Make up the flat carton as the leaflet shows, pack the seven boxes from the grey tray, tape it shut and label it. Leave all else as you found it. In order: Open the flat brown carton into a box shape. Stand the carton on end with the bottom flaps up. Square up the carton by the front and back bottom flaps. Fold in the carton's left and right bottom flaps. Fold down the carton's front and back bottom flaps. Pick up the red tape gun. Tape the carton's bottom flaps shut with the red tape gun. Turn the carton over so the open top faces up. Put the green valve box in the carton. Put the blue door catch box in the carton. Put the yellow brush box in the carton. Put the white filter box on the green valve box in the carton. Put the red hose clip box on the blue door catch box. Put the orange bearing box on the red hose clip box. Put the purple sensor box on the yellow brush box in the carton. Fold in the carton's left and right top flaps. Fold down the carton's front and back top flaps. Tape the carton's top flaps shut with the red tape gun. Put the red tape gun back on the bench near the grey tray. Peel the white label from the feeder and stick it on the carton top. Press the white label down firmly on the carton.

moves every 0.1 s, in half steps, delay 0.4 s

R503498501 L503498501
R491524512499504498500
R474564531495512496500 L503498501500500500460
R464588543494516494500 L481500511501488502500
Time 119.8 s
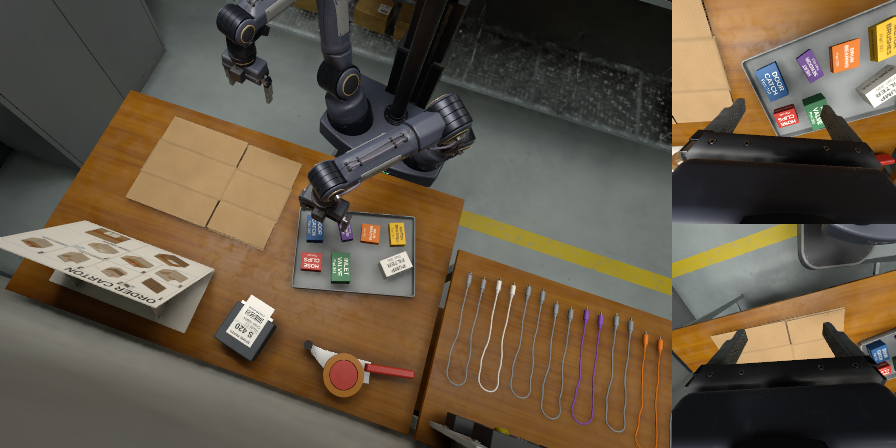C571 R458731428500600500588500453110e510672487 L511744338500600500588500453110e579682377

R461596545494516494500 L447500525502472503500
R461596545494516494500 L426500532504462503500
R461594545493518495500 L421498535505458502500
R461592545494518497500 L423500534504458503500
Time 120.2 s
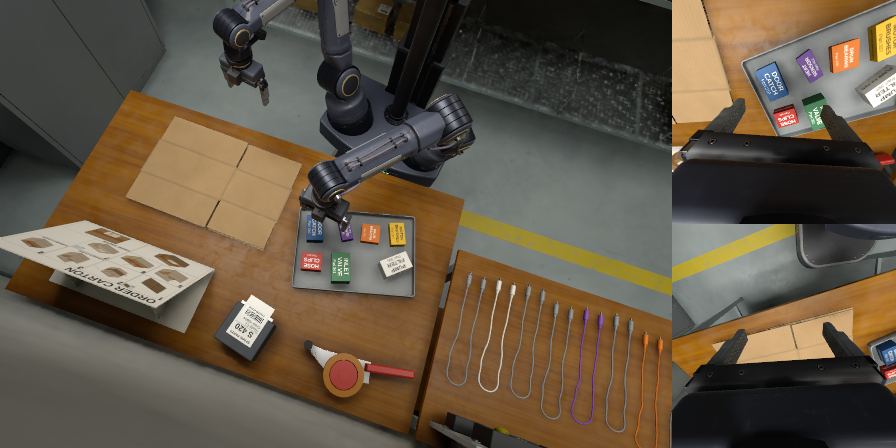C571 R454740432502600498585497448110e510672486 L511744338500600500589500454110e579682377

R461592545495516496500 L425502533504460503500
R461594545494516494500 L425510533505460502500
R461594545494518494500 L425520530505462502500
R460594543495518496500 L437536526505464502500
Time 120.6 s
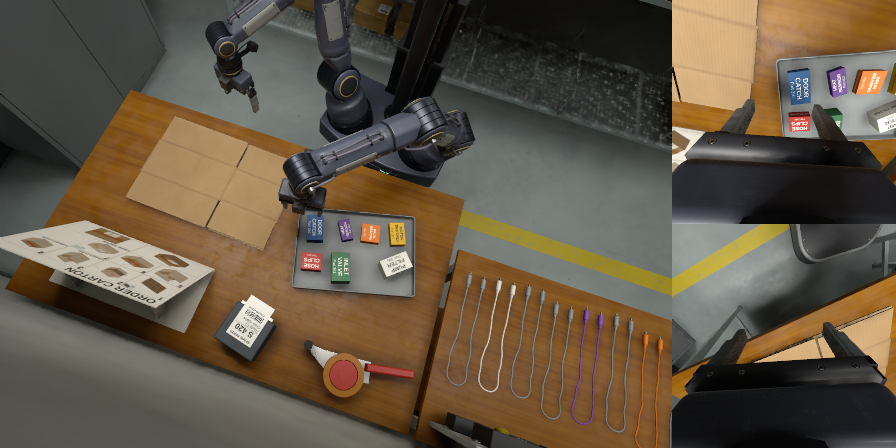C571 R445761441507599492577490438110e505671481 L495744345498600503598502481076e567688379

R460592543495516496500 L454552521505464502500
R461592545493516495500 L469566515507462501500
R461594545493518495500 L479574512507462501500
R460594543495518496500 L489580509507462501500
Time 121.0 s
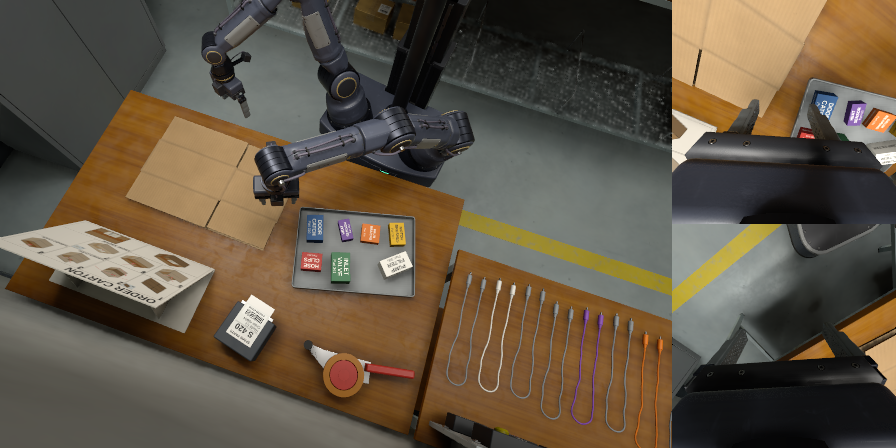C571 R436782451511599487568484429110e491674472 L478748351496600506599503510070e552701381

R462592542495516496500 L497582504507460501500
R472568532496512497500 L503560501504470500500
R488530516 L503526501503486501500
hold
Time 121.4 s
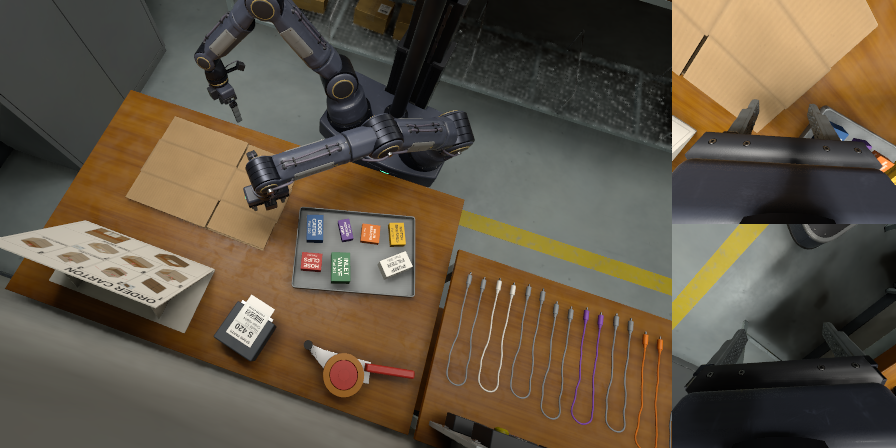C571 R427804460513597481558477422110e471684466 L471763355494599510592502538070e546708381

hold
R502498499500500500500
hold
hold
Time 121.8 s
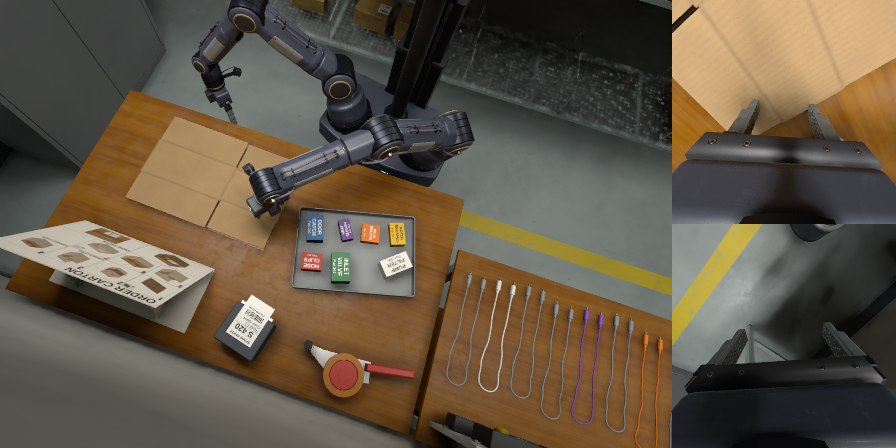C571 R421815466514597478552474418110e459696467 L471773355492599512584500554070e547708380

L505498502
hold
L503496501
R501498502
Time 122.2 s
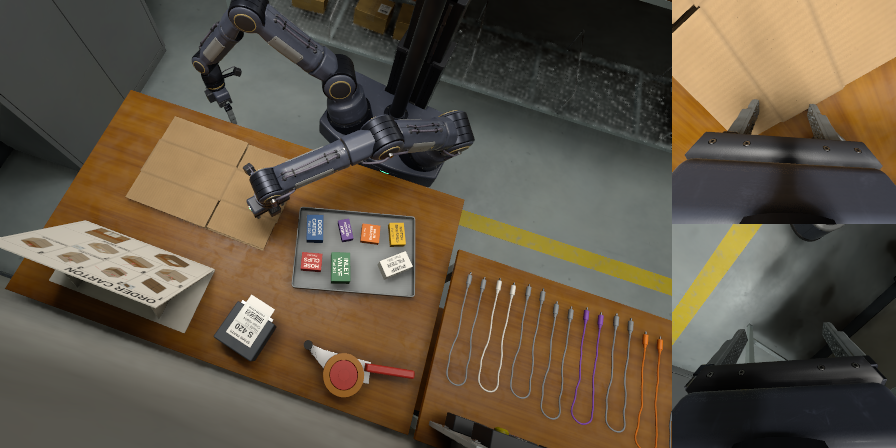C571 R421815466514597478551474418110e459696467 L471773355492599512584500554070e547708380

hold
hold
R503492501e498494505 L503492501e497498499
R503480501e498484505 L503482501e497486499
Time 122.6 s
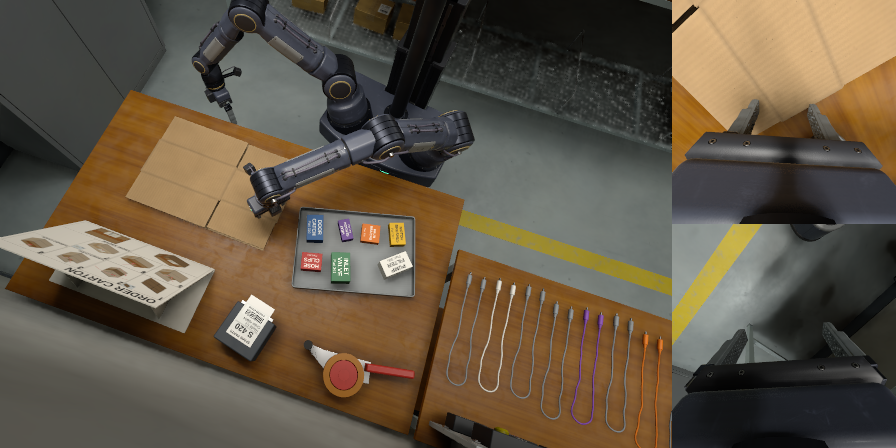C571 R421815466514597478552474418110e459696467 L471773355492599512584500554070e547708380

R503468501e498472501 L504470503e497474499
R502460499e499464498 L503460501e498466501
R502452499e500460500 L503452501e498464501
R500448500e503456501 L503448501e498462501
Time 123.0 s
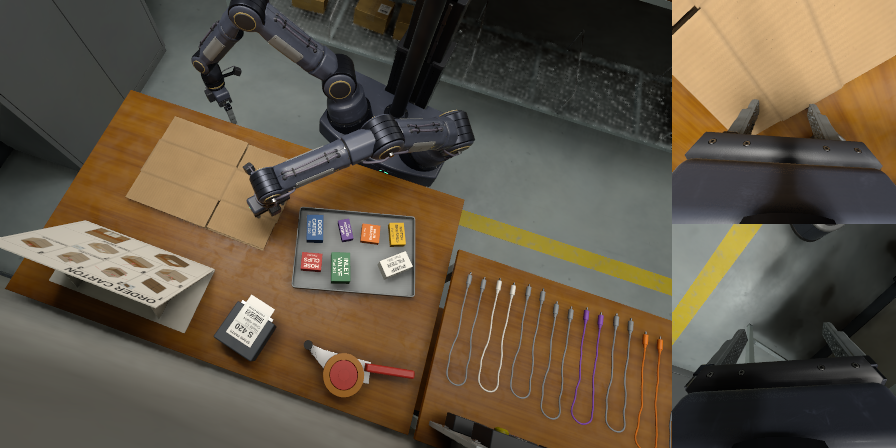C571 R421814466514597478552474418110e459695467 L471772355493599512584500554070e547707380

R503452501e502458499 L503452501e497464499
R503458501e499462498 L503458501e497466499
R503462501e497464499 L503462501e497466499
R501460502e497464499 L503460501e497464499
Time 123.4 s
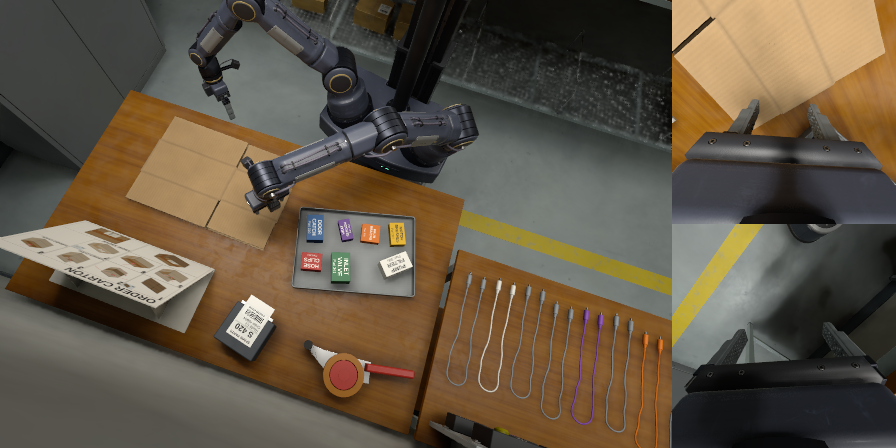C571 R421803466514597478551474418110e460684468 L471762355492599512584500554070e547697380

R503460501e496464500 L503462501e497464499
R502458499e497462499 L503458501e497462499
R503458501e497462499 L504458503e497462499
R503458501e497462499 L503458501e497462499
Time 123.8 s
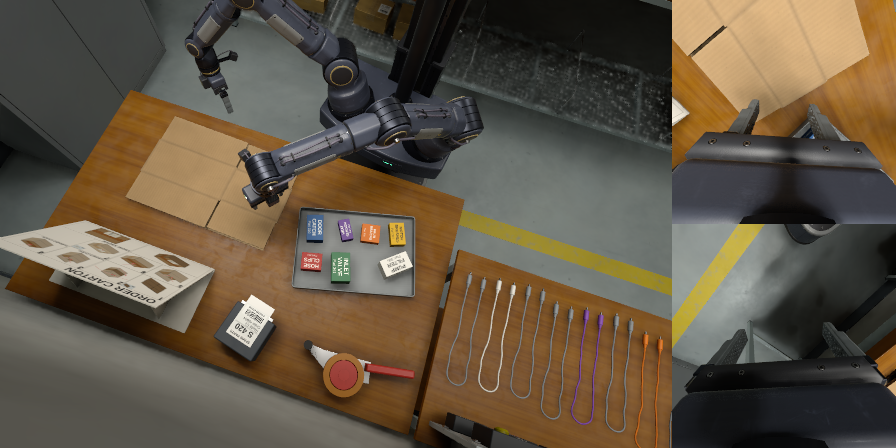C571 R421796466514597478552474418110e460678467 L471754355492599512584500554070e547691380

R503458501e496462500 L503458501e497462499
R503456501e498462501 L503456501e497462499
R501456502e498462501 L503456501e498462501
R503456501e497462499 L504458500e498462501
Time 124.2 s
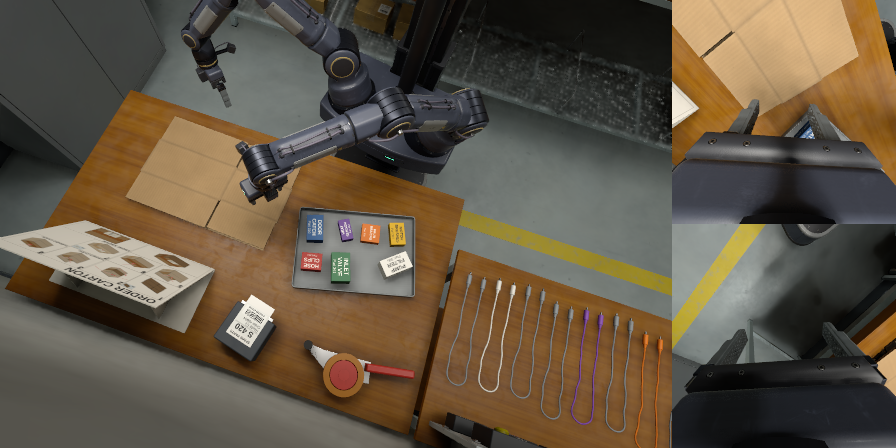C571 R421786466514597478552474418110e460667467 L471744355492599512584500554070e547680380

R502460499e497464499 L504460503e497464499
R502462499e497464499 L504460503e497466499
R503460501e497464499 L503460501e497466499
R503464501e496466500 L503464501e497466499
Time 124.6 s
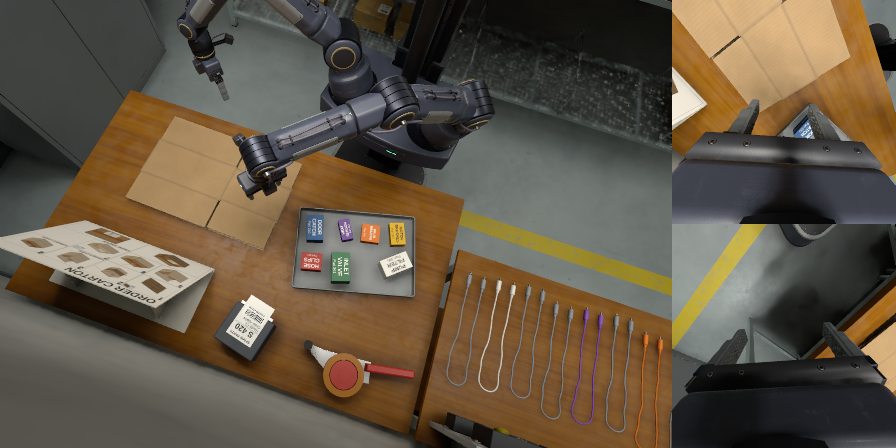C571 R421778466514597478551474418110e460660468 L471736355492599512584500554070e547673380

R503472501e491470500 L503472501e497466499
R503486501e491484500 L504486500e497480499
Re496496500
hold
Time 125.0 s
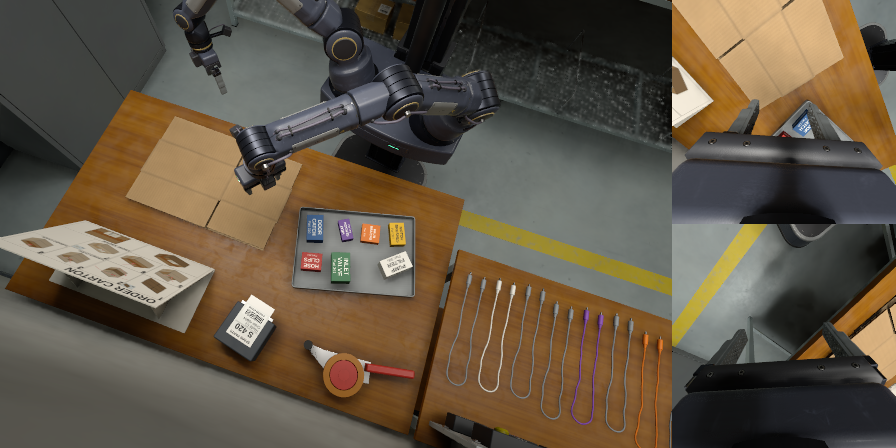C571 R421770466514597478551474418110e460652467 L471728355492599512584500554070e547665380

hold
hold
hold
B499498503
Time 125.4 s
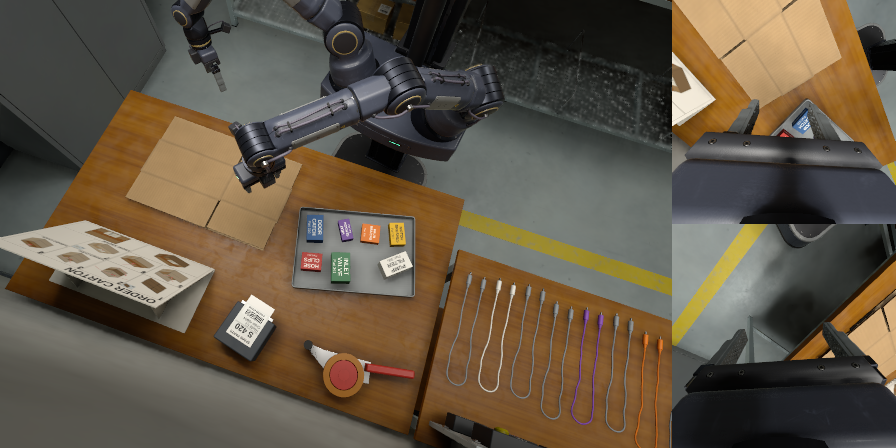C571 R421768466514597478552474418110e459647468 L471725355493599512584500554070e547659380

B495491512
R501496502 B491481525
B486470538
L500498504 B482461548
B479453558
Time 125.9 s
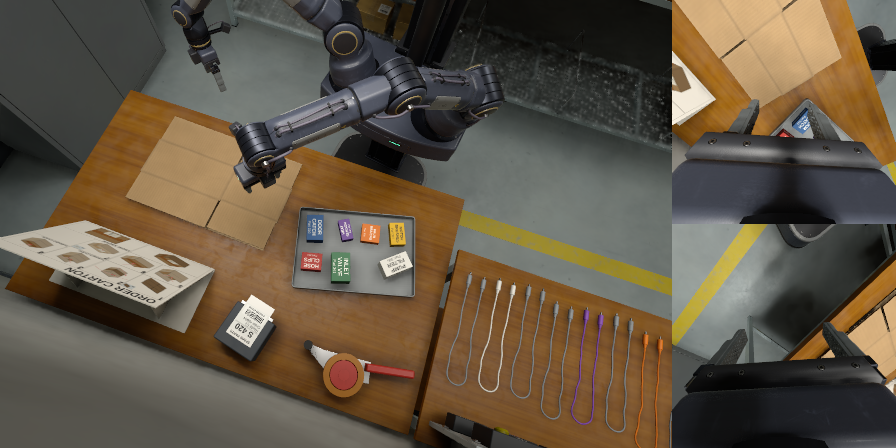C571 R421767465514597478552474419110e459647468 L471725354492599512584500554070e547659380

B478448566
B476442573
B475440576
B475441574
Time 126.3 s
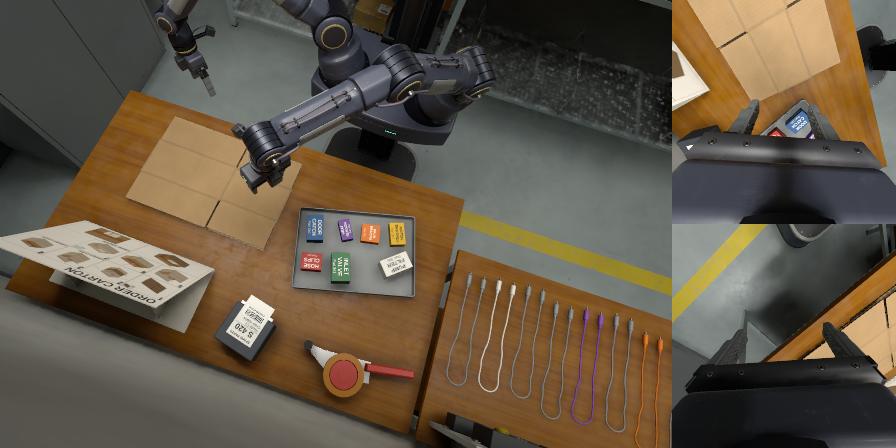C571 R411767459516597480562474426110e450647466 L474725355491599511577500564070e546659388

B475441574
B476444571
B478449565
B481457555
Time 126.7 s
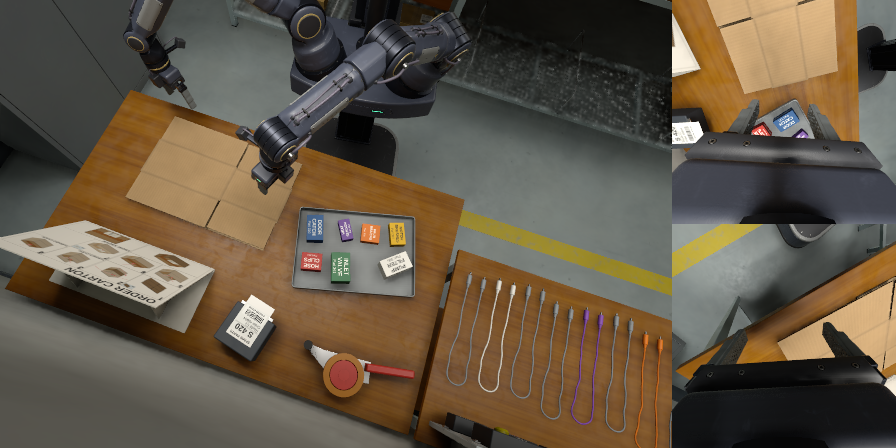C571 R395767443520597484576474441110e432648459 L479725356489599508561500579070e543659404

B484464546
B487473535
B492483521
hold
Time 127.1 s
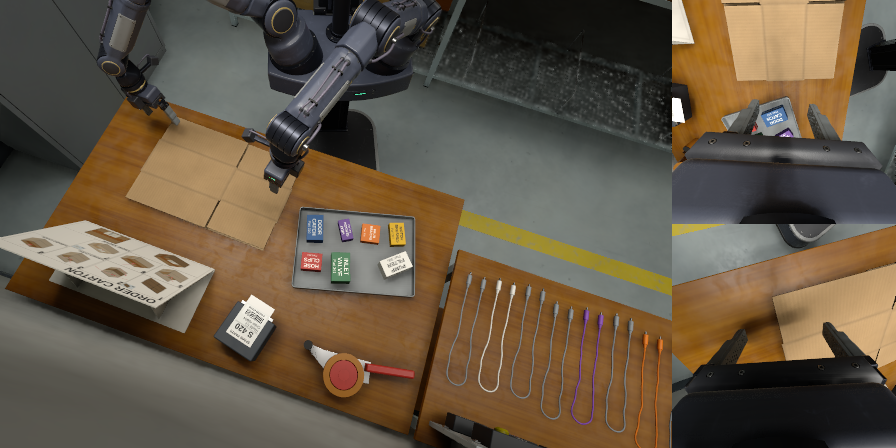C571 R383767426523597489587474458110e416647448 L484725358487599506543500590070e536659418

hold
hold
hold
hold
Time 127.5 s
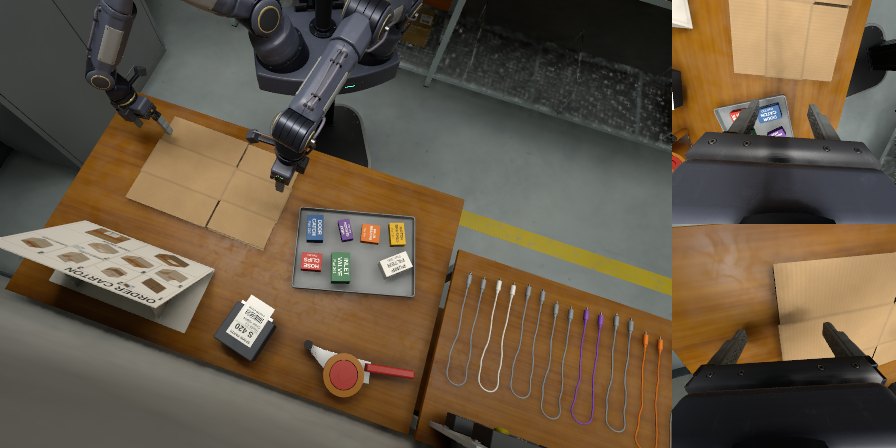C571 R379767417524597491590474466110e409647442 L486725359487599505535500594070e532659425

hold
hold
hold
L502544503
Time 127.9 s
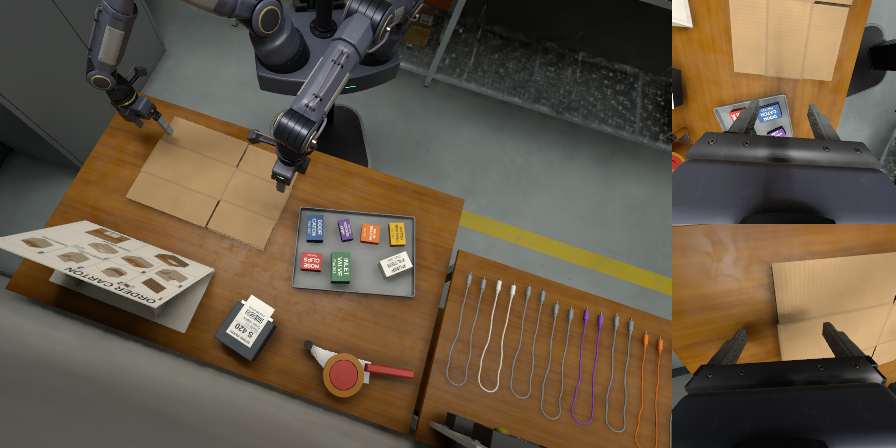C571 R380767417524597491590474466110e409647442 L486725359487599505535500594070e532659425

R502498499 L502590503
R505498476 L504612503
R510498453 L503606501
R514498444 L504604503
R513498442 L504606503
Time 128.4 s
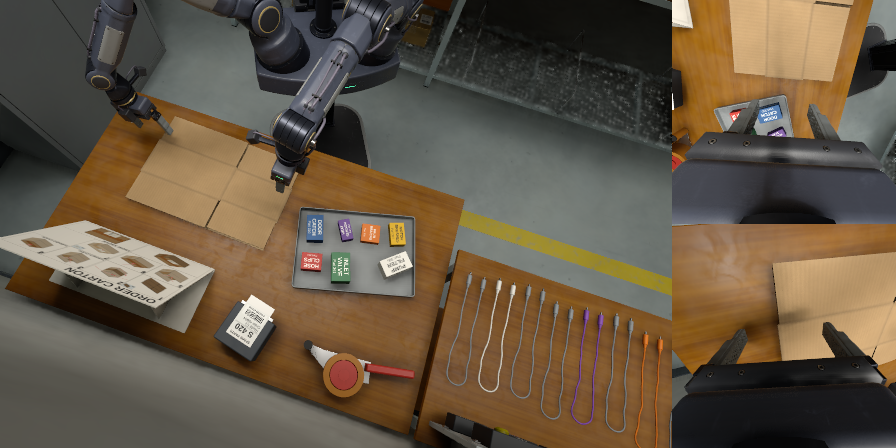C571 R380767417524597491590474466110e409647442 L486728359487599505535500594070e531660425

R513498442 L504606503
R511498446 L502600503
R508498466 L502562503
L501516502
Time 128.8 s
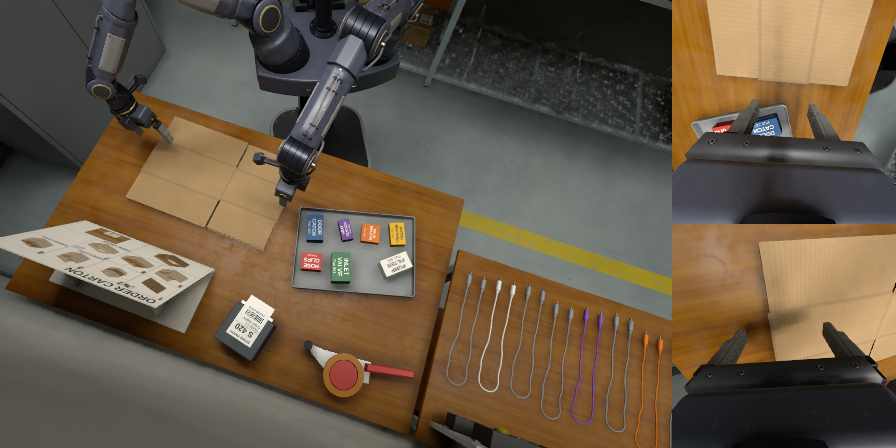C571 R381767409524597491590474466110e410649438 L486753359487599505535500594070e530668421

hold
hold
hold
hold
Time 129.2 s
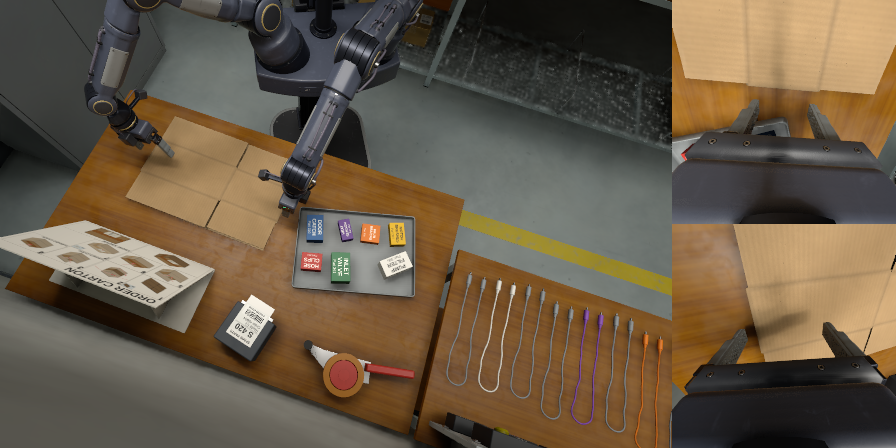C571 R383767397524597491590474466110e411651433 L486773359487599505535500594070e528678417

R502496503
hold
R502496503
hold
hold
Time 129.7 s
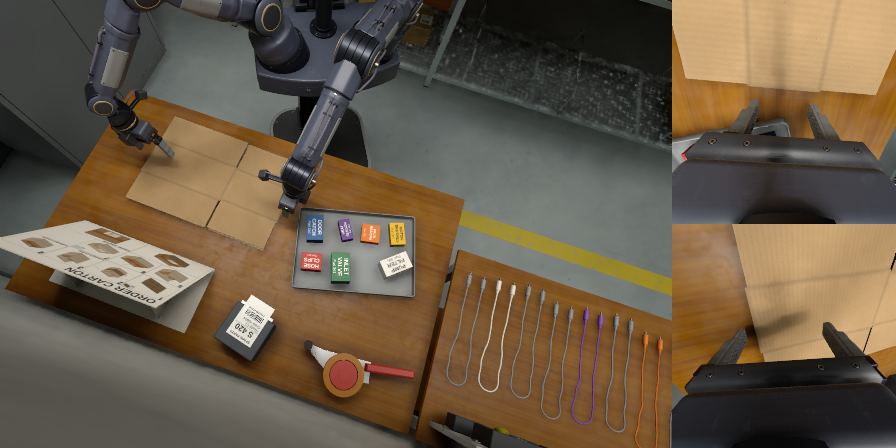C571 R383767398524597491590474466110e411651433 L486773359487599505535500594070e528678417

R503522501 L501522502
R503544501 L500544500
R503542501 L498542501
R504526500 L497526502
R511510499 L492512507
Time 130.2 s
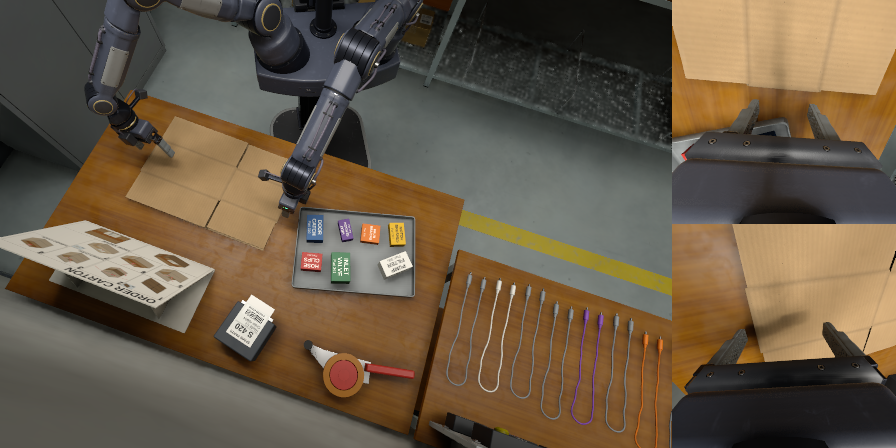C571 R383767398524597491590474466110e411650434 L486773359487599505535500594070e528678417

R517502497 L489502509
R518498495 L484500509
R516496496 L486500508
R514494497 L484500509
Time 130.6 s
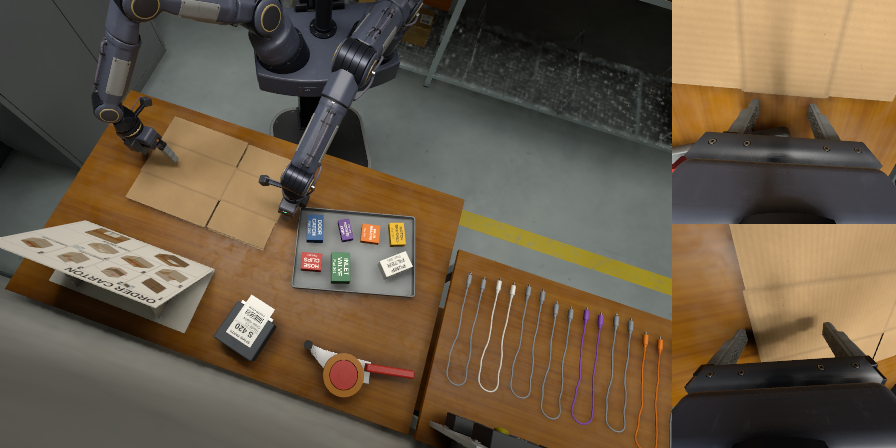C571 R384775397524597491590474466110e408656431 L486781359487599505535500594070e527684416

R519492496 L485500511
R520488495 L484498512
R522486494
R522480494
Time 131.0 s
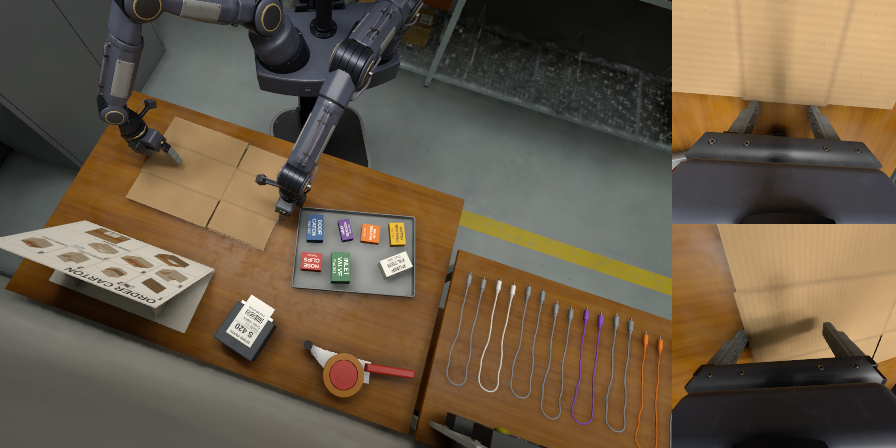C571 R386775397523597491591475466110e410655430 L484781360488599505535500594070e525685416

R522474494
R522466494 L487500510
R524458493 L491500508
R526450492 L492500507
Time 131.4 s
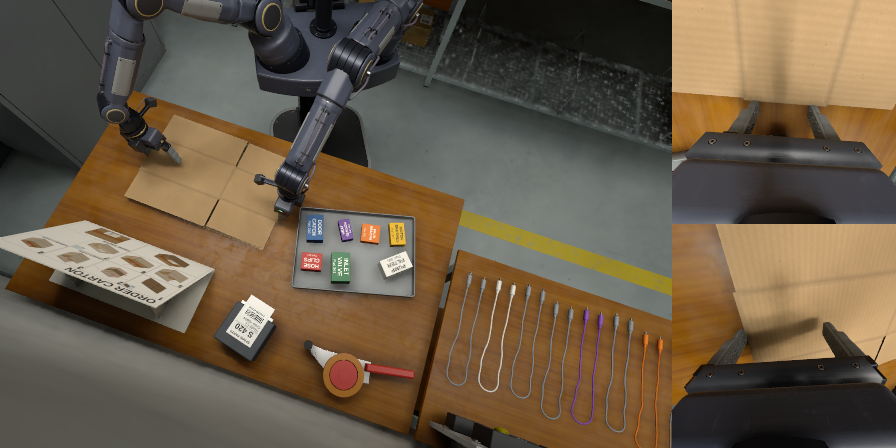C571 R386773397521597492591478465110e412652431 L483781360489599504535500594070e524685417

R530444492 L496500505
R535436489 L497498504
R542434488
R548434484500500500500 L500500504
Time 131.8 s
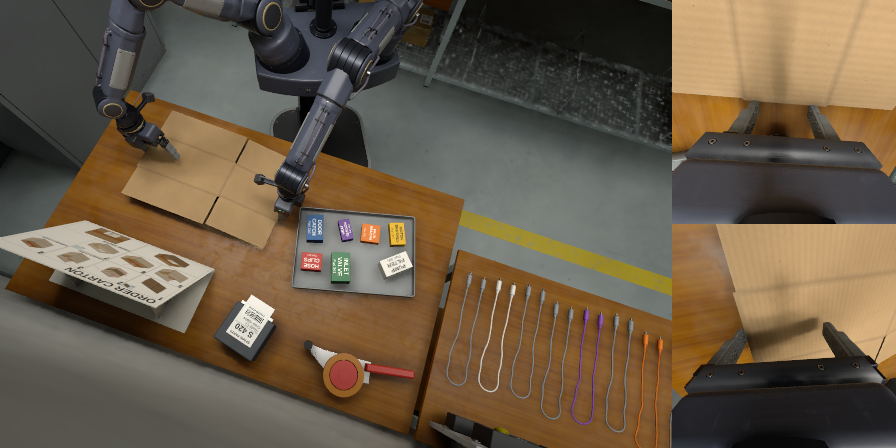C571 R387766396521597492591477465110e414648433 L483781360489599504535500594070e525685417

R556438482502500503500
R562442479503500505500 L500500504
R566450479504500507500 L502498503500502504500
R570458477502500508500 L502498503505502518500
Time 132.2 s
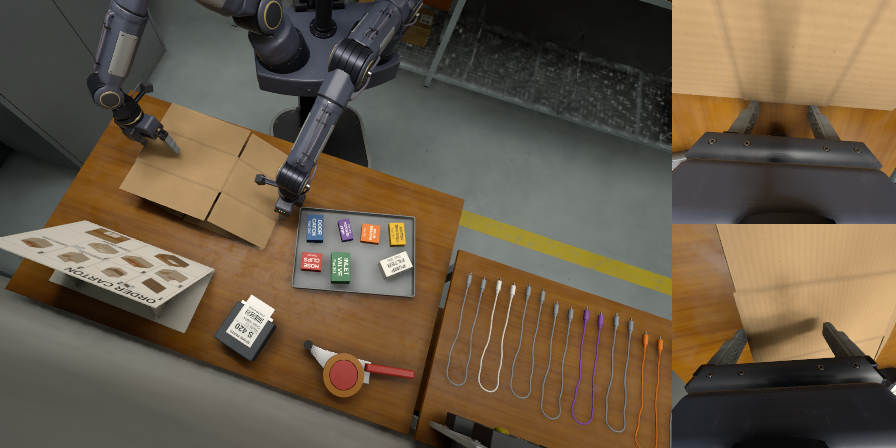C571 R392753394522597491591476466110e420641438 L483781360488599504535500594070e525685417

R573462475502500508500 L499496503513502532500
R575470474502500508500 L499496503516500541500
R571478476503500505500 L499496503516500544500
R568484478501500502500 L500496504515500542500
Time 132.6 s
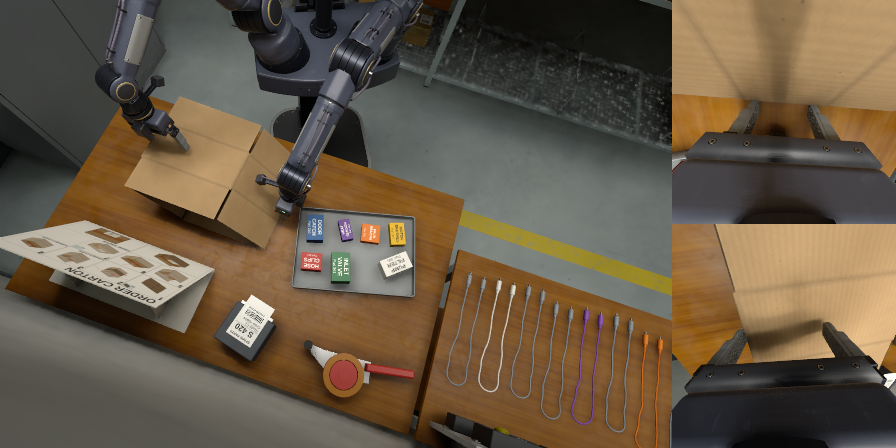C571 R403741390515599494592484465110e428633444 L484781360487599505535500594070e526685416

R565488477 L502496503515500540500
R560494480 L501498502511502528500
R551498485 L505496502505502518490
R534500490 L526478501501500511500
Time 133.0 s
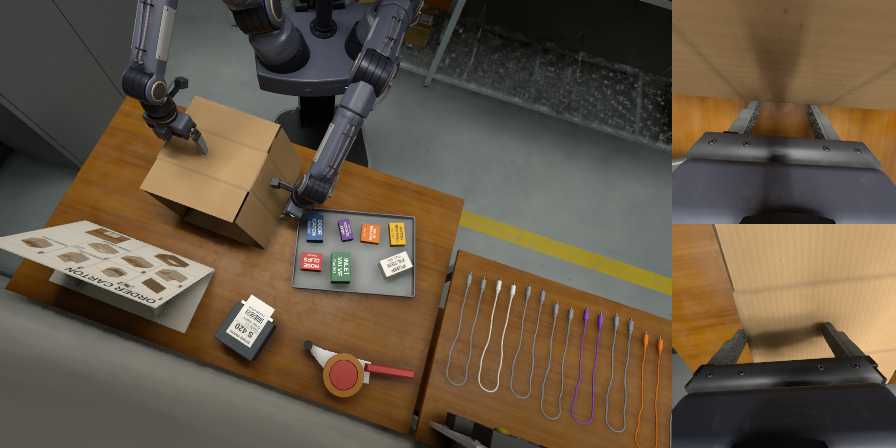C571 R420734384507600497593492464110e435629446 L484781360457589516535500594070e543689409

L547458501497500506500
L553446514483502510500
L545448532470506517500
L542444543464506522500
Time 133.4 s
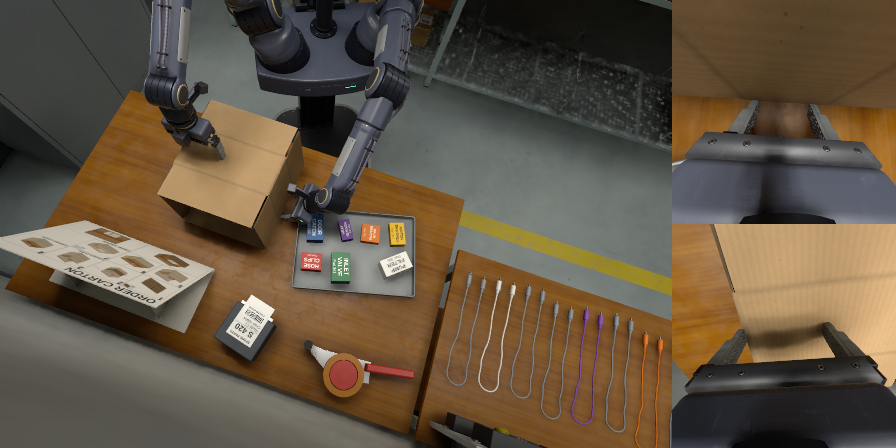C571 R430732380507600497593493464110e437628445 L484780360442579522535500593070e549694407

L541440562459508525500
L540438579456508527500
R502502503 L537438587452510529500
L535438591449510531500
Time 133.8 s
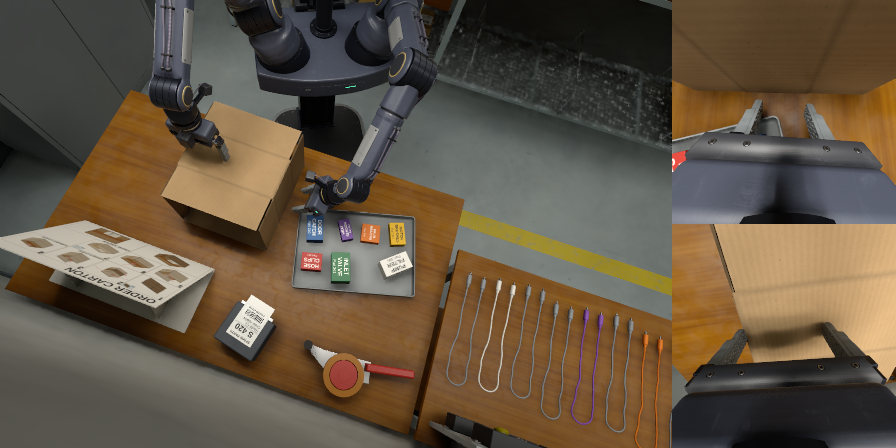C571 R432732379507600497593492464110e438628445 L494770362436575513536515592060e564679409

L531434593449510531500
L521434591452510529500
L496434592451510532500
L468436587451510532500
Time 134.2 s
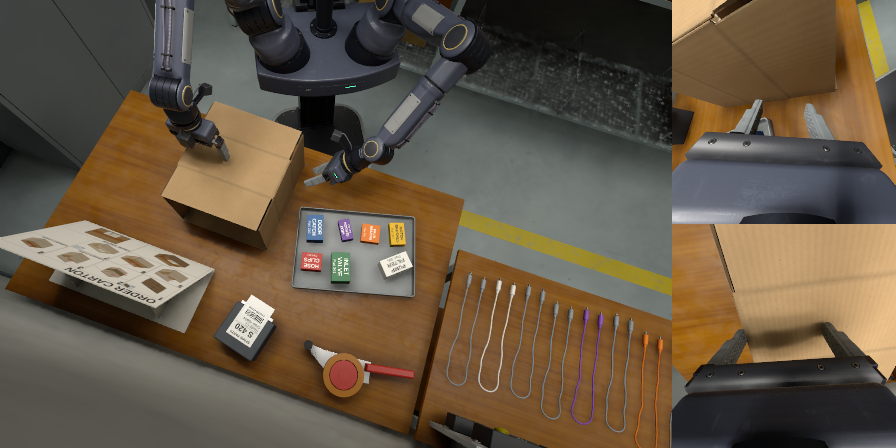C571 R432732379507600497593492464110e438628445 L502757377422563494534551579060e594670419

L437444572452510529500
L412456556457508526500
L398468543472504520500
L406476537484504512500
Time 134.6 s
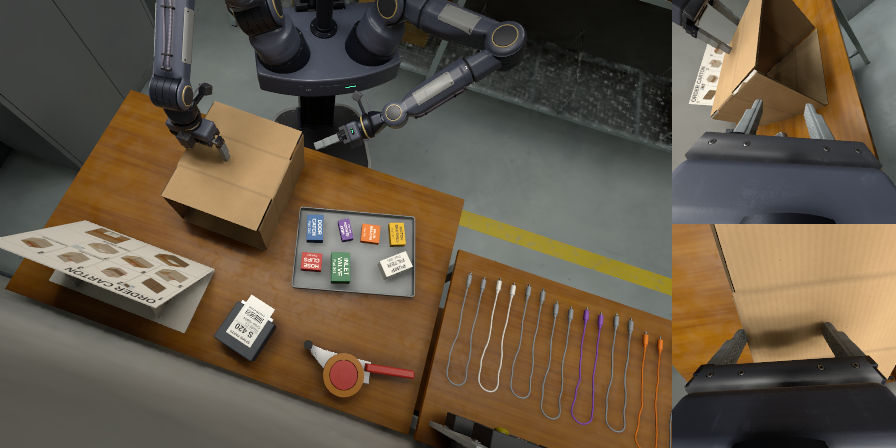C571 R432732379507600497593492465110e438628445 L506743396410539480524583551060e624687435

L447488520
hold
hold
hold
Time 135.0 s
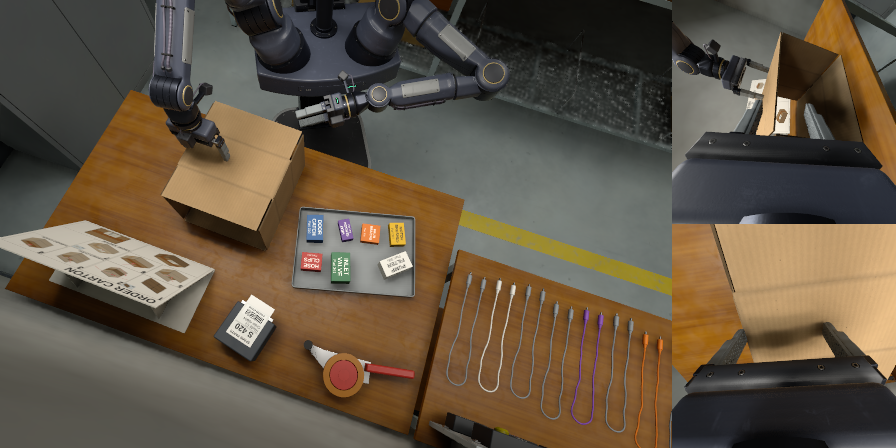C571 R432732379507600497593492464110e438628445 L486733410404513476508597521060e618720429

hold
hold
hold
L498500501
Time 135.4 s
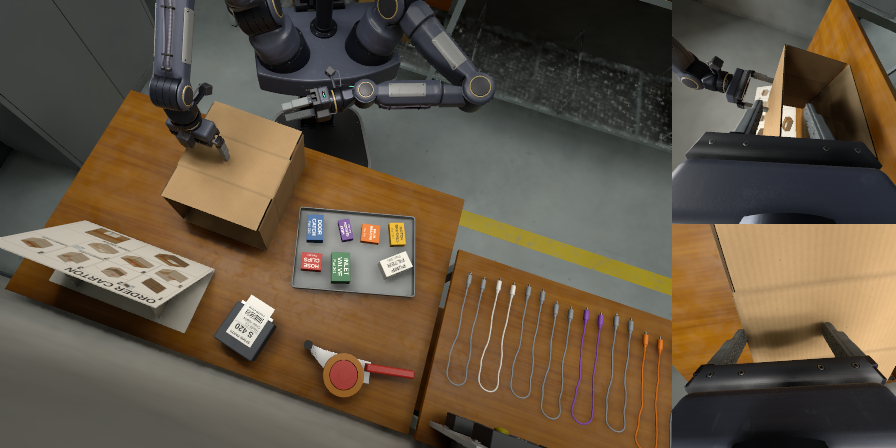C571 R432732379507600497593492464110e438628445 L482732411404512477508598519060e616720427

hold
L501500502
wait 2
L485500481
L465500453500498500500
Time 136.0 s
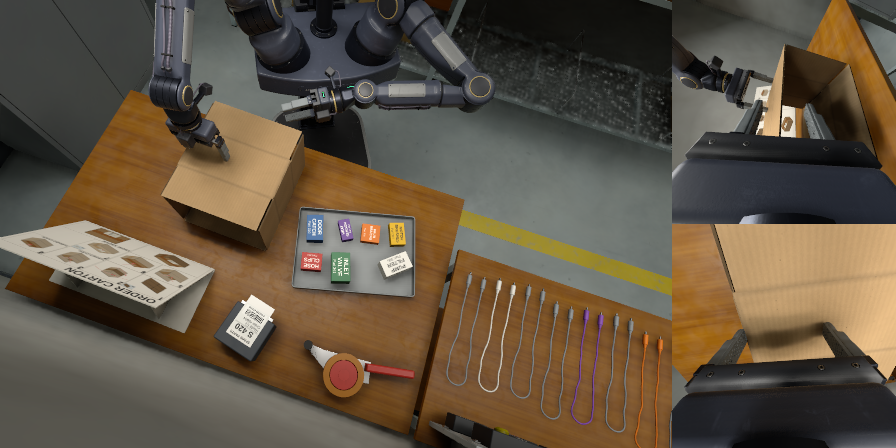C571 R432732380507600497593492464110e438628445 L482732411404512477508598519060e616720427

L459500447
L470500459498498501460
L485500477498498501460
L494500494500500500460
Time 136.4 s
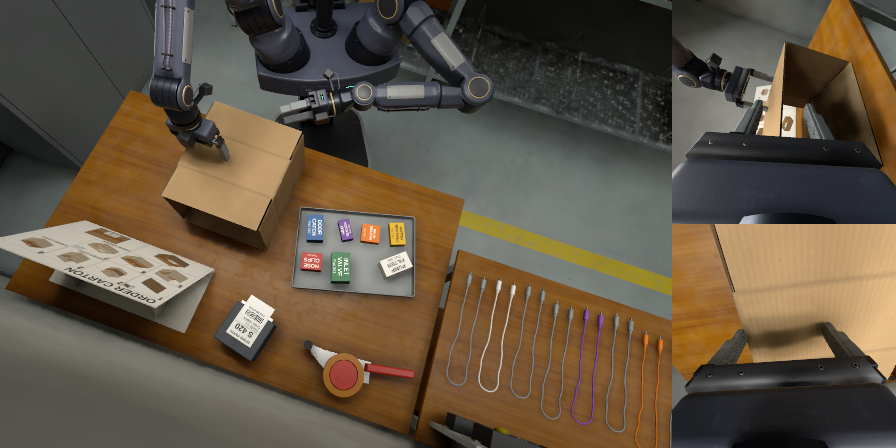C571 R432732379507600497593492464110e438628445 L480732408404512477508598519060e615720426

hold
hold
L501498502500500500460
L501498502500500500470
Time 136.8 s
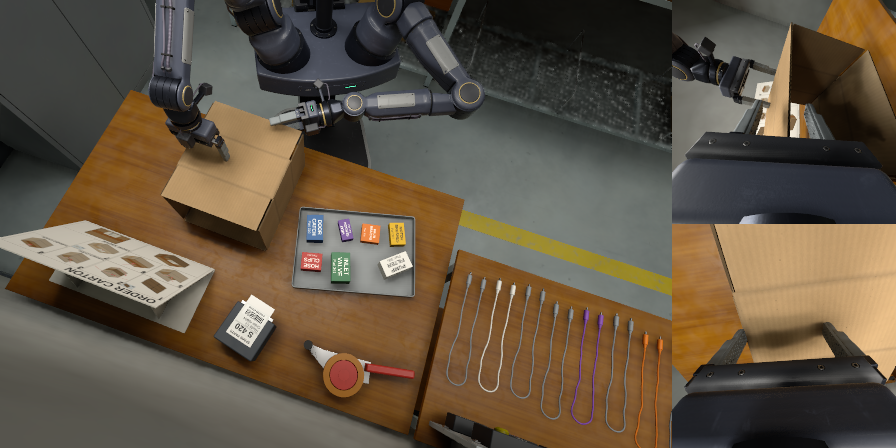C571 R432732380507600497593492464110e438628445 L474732400404512475507598519060e608720421

hold
hold
hold
hold
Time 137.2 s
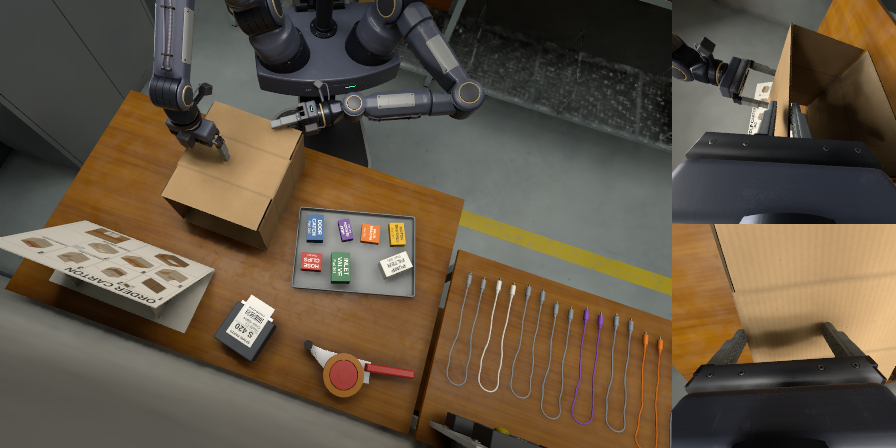C571 R432732380507600497593492464110e438628445 L474732400404512476507598519020e608720421

L501504502
hold
R497482504 L501498502
R490452506 L500486500
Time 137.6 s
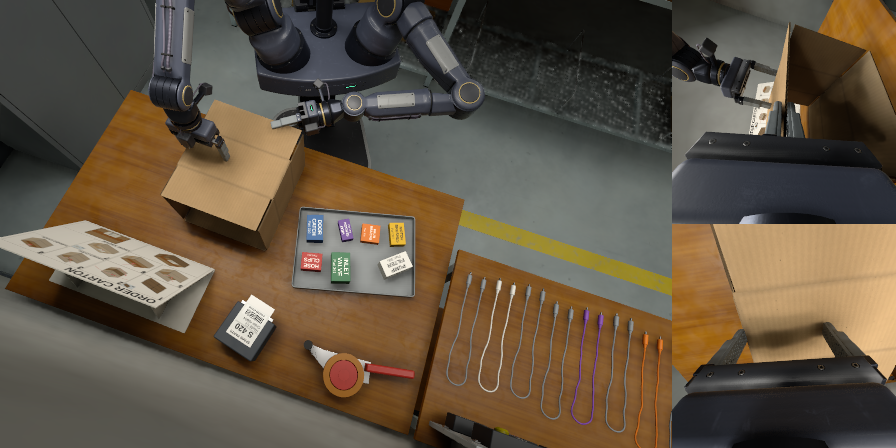C571 R432732380507600497593492464110e438628445 L474731400404511475506598518006e608720421

R469428515 L488484502506500494500
R448420522 L467488507507500496500
R430426530 L443494513507498496500
R418436534500500500460 L423496518507498496500
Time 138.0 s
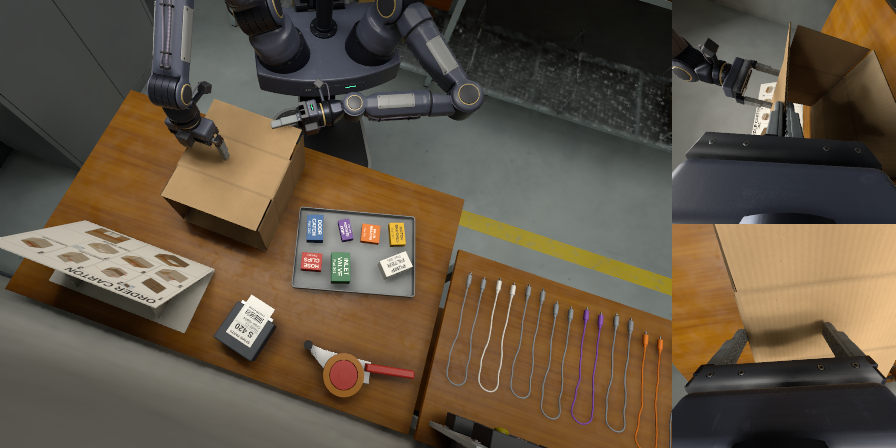C571 R431730380508600497593492464110e438628445 L474730400404510475505598517004e608722421

R428446531 L403490523515496494500
R446452523 L385480528523492492500
R460454518503508498500 L379468538530486492500
R464456518505520497500 L385462549536480491500
